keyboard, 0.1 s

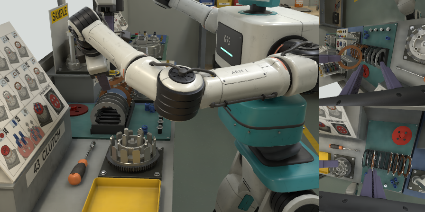R -160 283 1202, 0 98 -18, 5 18 98, 2. L -160 326 1040, 3 71 70, 23 68 -70, 53. Base. Camera 549, 0 37 93, 100 0 0

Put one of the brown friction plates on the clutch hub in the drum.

R> f2 s10 k4 x2
